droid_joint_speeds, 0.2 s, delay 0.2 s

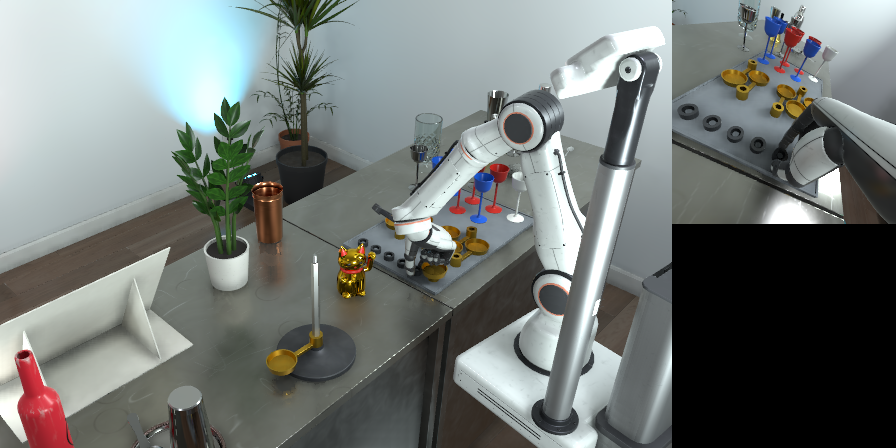R joints -11 17 130 -77 52 135, 539 -51 30, 20 1 -98, 13 -99 2, 12, tips 22 42 177, 22 88 178, 9 62 102, -14 57 91, -30 56 82. Torso joints 585. Base. Camera -532 1072 1115, 67 -52 -53, -61 -79 0

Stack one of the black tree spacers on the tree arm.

[-0.03, -0.25, -0.02, 0.20, 0.17, -0.37, 1.00, 0.000, -0.028, 0.011, -0.003, 0.022, 0.008, 0.000, -0.001, -0.006, 0.000, 0.002, -0.012, -0.001, 0.003, -0.009, 0.000, 0.000, 0.000, 0.00]
